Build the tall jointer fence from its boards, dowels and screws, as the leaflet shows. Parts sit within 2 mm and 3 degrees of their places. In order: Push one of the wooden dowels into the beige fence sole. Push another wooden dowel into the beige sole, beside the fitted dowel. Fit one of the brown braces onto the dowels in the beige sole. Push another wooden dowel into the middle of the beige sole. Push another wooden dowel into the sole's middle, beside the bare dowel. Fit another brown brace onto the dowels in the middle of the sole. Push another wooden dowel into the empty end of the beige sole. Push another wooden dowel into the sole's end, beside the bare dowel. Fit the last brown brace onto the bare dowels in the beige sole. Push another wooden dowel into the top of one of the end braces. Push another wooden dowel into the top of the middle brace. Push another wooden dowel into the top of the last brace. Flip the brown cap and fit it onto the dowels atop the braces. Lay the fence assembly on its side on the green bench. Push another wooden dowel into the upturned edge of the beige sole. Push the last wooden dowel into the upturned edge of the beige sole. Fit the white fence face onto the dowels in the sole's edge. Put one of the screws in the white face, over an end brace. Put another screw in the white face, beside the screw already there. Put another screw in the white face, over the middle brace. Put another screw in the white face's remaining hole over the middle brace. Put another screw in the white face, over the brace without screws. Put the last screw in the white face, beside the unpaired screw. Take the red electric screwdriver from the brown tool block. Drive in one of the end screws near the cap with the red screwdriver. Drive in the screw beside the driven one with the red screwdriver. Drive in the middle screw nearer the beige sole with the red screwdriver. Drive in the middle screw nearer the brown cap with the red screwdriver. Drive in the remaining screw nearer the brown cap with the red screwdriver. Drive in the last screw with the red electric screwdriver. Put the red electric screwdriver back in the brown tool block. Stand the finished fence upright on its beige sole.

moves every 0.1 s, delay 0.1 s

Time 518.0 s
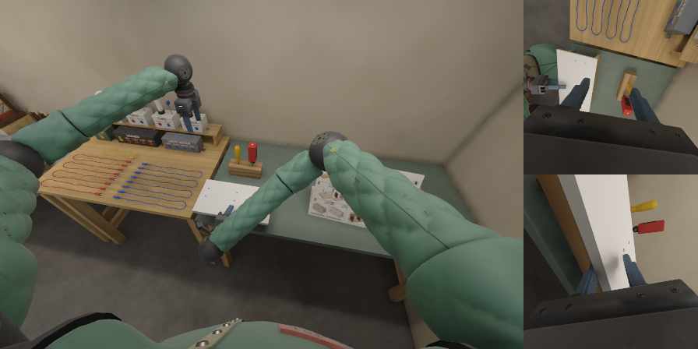C548 R468688369517538591507407537043e552592357 L431617426500600500518500598072e350582331

R504480513e505484505
R504481516e505482505
R505481519
R505484519
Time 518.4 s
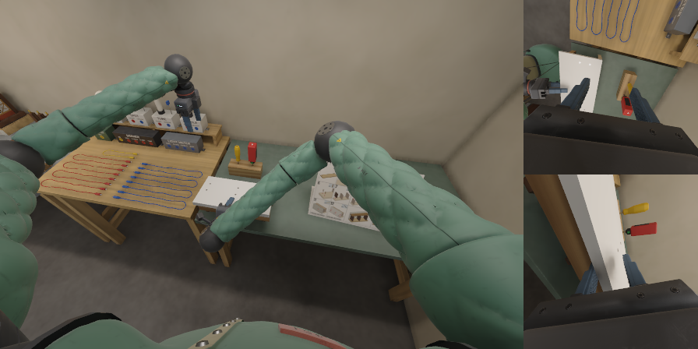C548 R469680374517538591507407537043e554585359 L431617426500600500518500598072e350582331

R504487517
R503492511
hold
R502498502
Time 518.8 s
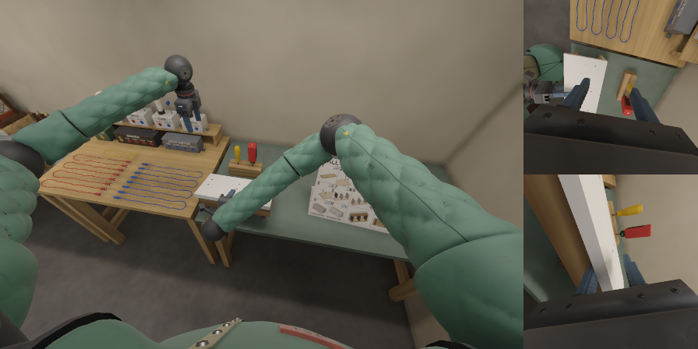C548 R470676381517538591507407537042e557581361 L431617427500600500518500598072e350582331

R502498501501500500460
R502498501501500500460
R502499501501500500460
hold
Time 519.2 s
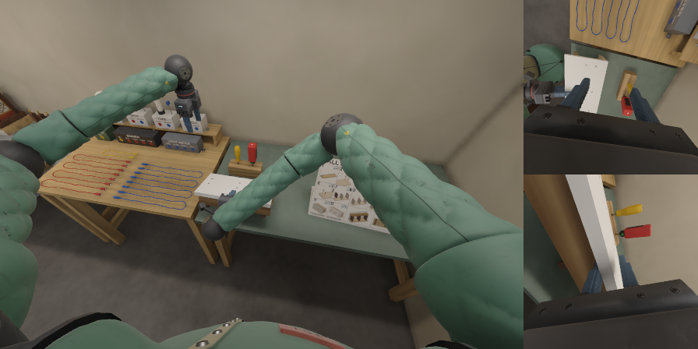C548 R470676381518537591507407537018e558581360 L431617426500600500518500598072e350582331

hold
hold
hold
hold
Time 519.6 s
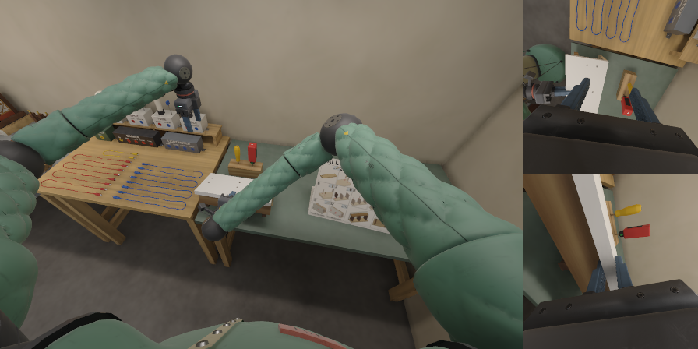C548 R470676381518536591507407536018e557581360 L431617426500600500518500598072e350582331

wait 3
R500497498
R500496498
hold
R500496497
hold
hold
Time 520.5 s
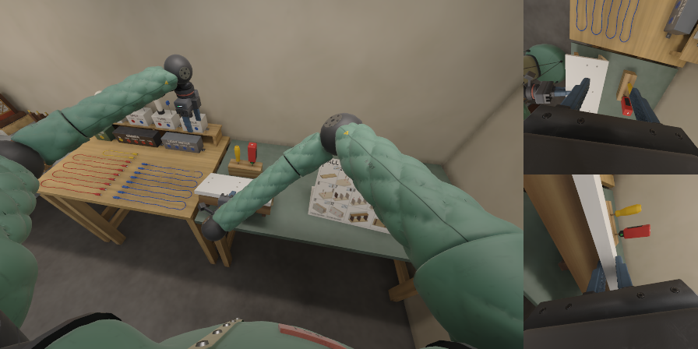C548 R470676381518537591507407536018e557581360 L431617426500600500518500598072e350581330

R501493504494499501500
R503489512489499503500e519484504
R505486518485499504500
R505487519483500504500
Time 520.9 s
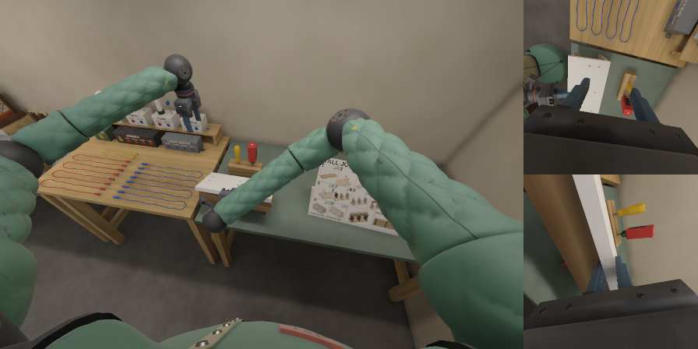C548 R471673385516546587509411545018e561577361 L431617426500600500518500598072e350581331

R504488519481500503500
R504490518481500504500
R504490516481499504500e521489500
R504491517480499504500e520492499
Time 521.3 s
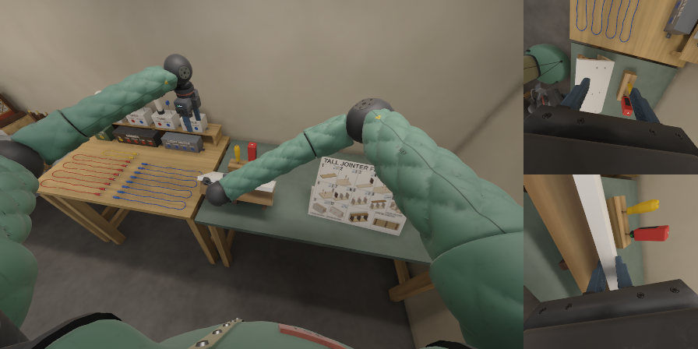C548 R472670394514567573513425565018e573571361 L430617426500600500518500598072e349581330

R504493517480500504500e517497498
R506496518483500503500e510498499
R506498519485500503500e506503499
R506499519485500503500e503506499
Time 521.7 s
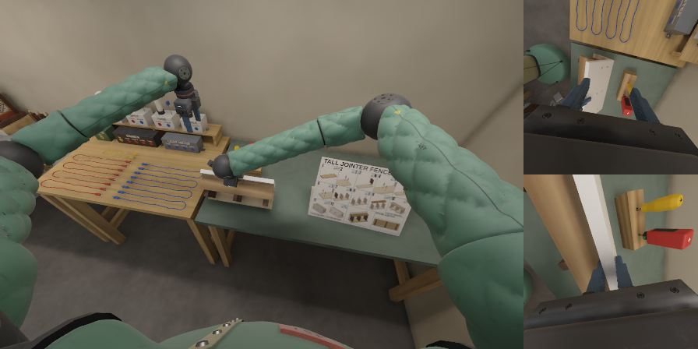C548 R473669402509586550516449585018e581567361 L430617426500600500518500598072e349581330

R505501519484500503500e499509499
R505502519485500503500e496513499
R504504518485500503500e493515499
R504505517486500503500e490517499
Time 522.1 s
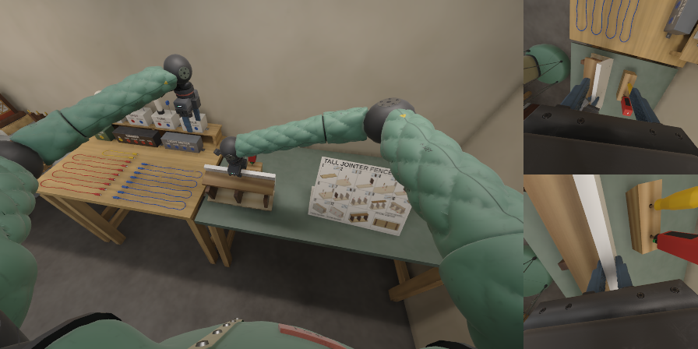C548 R475673410505597525518474595018e585570359 L430617426500600500518500598072e349581330

R503502514488501503500e486517500
R503502511489501503500e486520499
R503501509491501502500e485519499
R503507506491500502540e483517499
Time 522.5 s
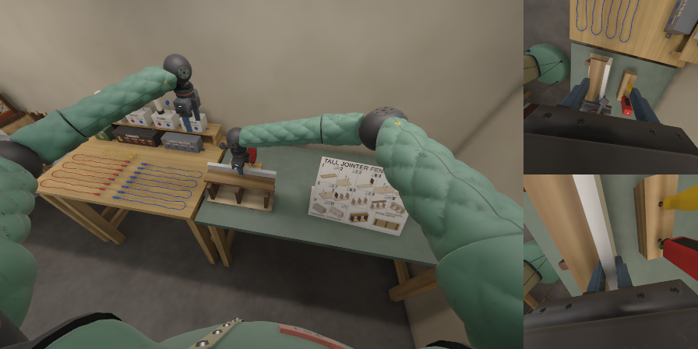C548 R476677416501600507518493598018e583576359 L430617425500600500518500598072e349581329

R502503504495500502540
R501499500498501501540
R501498498501501500536
hold
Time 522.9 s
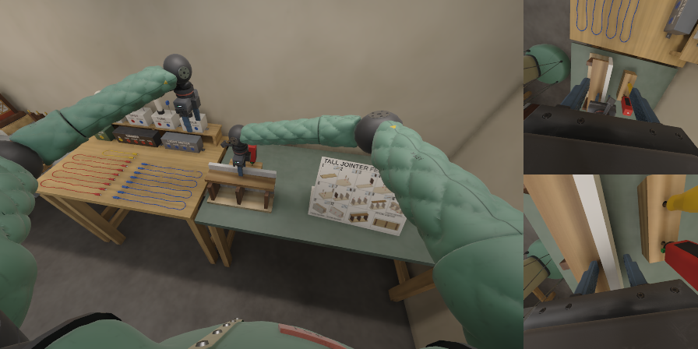C548 R476679418499600500519500598056e581579359 L430617425500600500518500598072e349581330

hold
hold
hold
hold
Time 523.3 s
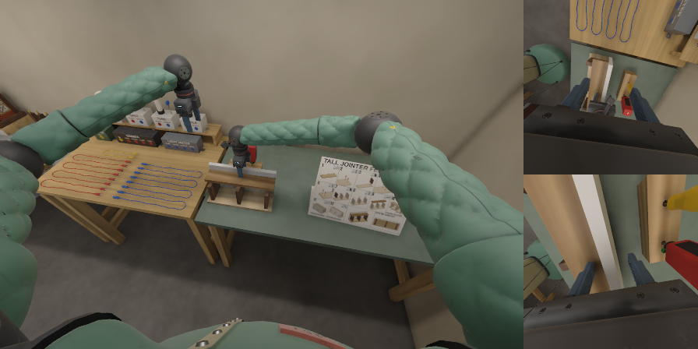C548 R476679419500600500519500598059e581579359 L430617426500600500518500598072e349581330

hold
R502488498 L501497498500500500538
R502478499
R502468499
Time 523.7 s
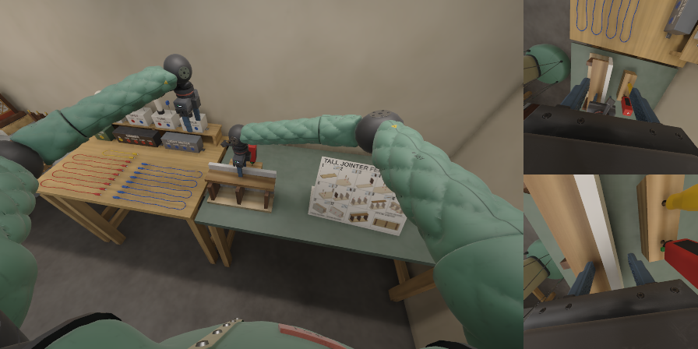C548 R477676418500600501519500598059e582578359 L430617426500600500518500598082e349581330

R504461499500500500519e500483503
R514453498
R525449497500500500534
R533449497
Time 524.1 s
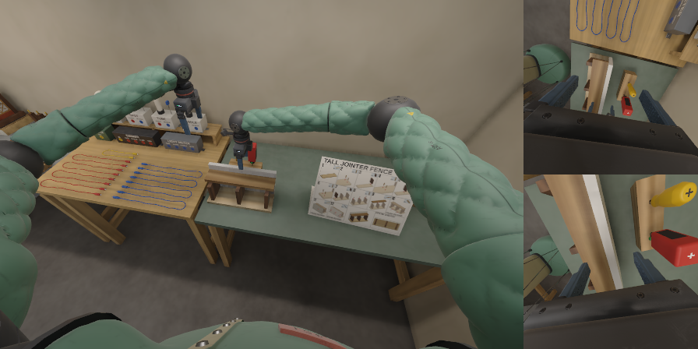C548 R482657418500600501519499598099e591566359 L430617426500600500518500598110e349581330

R536449497499500500511e528475495 L502498498
R536452496
R533455497
R528461497
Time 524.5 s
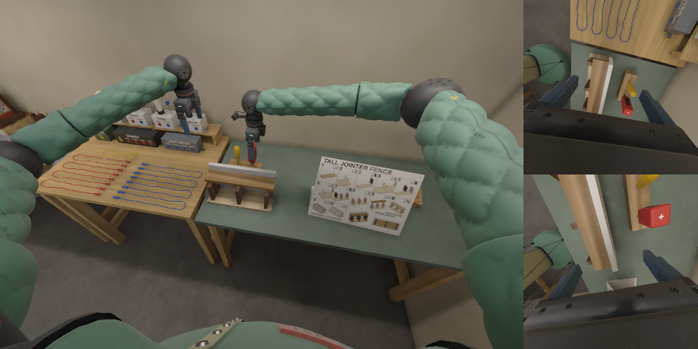C548 R494640417500600500519500598110e602557357 L430617426500600500518500598110e349581330

R522468498e513487496
R517476498500500500500
R512483498
R507490498
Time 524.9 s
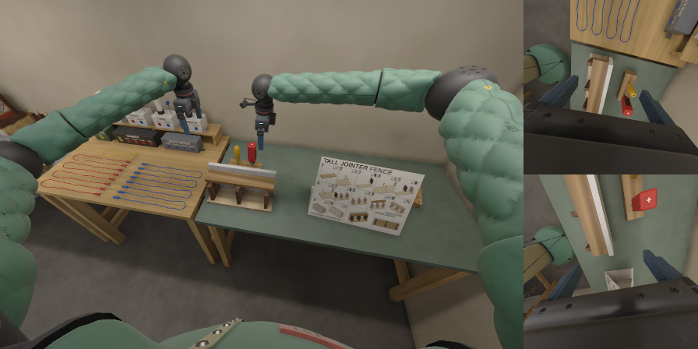C548 R503628417499600500519500598110e611550354 L430617426500600500518500598110e349581330

hold
hold
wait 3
R502500499 L501497498
hold
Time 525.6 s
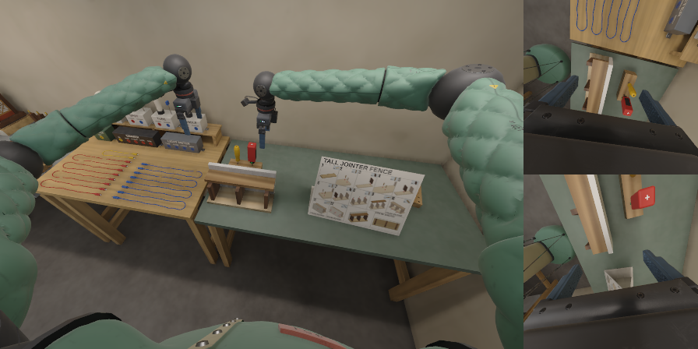C548 R504627417500600500519500598110e613549353 L430617426500600500518500598110e349581330

hold
hold
hold
hold
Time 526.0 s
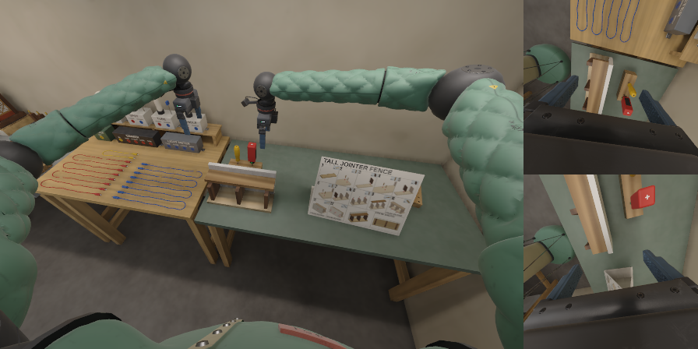C548 R504627417500600500519500598110e613549353 L430617426500600500518500598110e348581330

hold
hold
hold
hold
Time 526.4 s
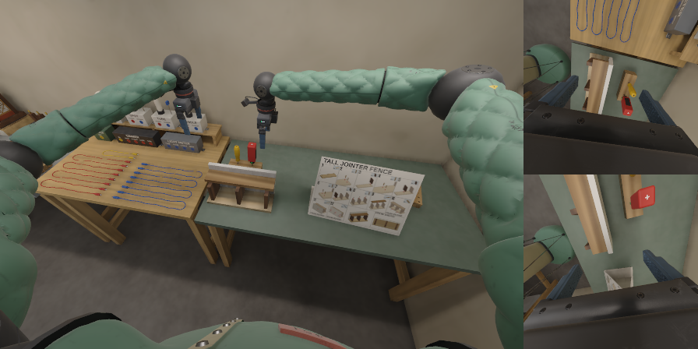C548 R504627417500600500519500598110e613549353 L430617426500600500518500598110e348581330

hold
hold
hold
hold
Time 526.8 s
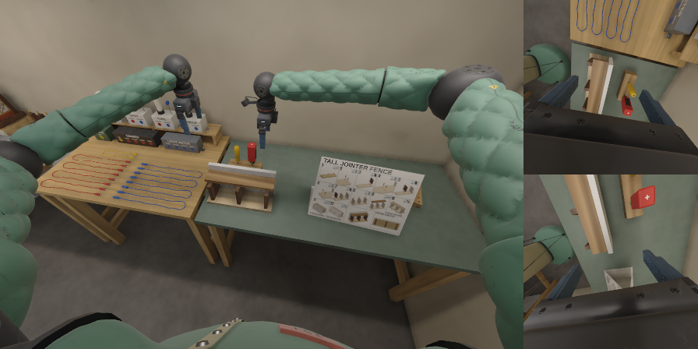C548 R504627417500600500519500598110e613549353 L430617426500600500518500598110e348581330

done
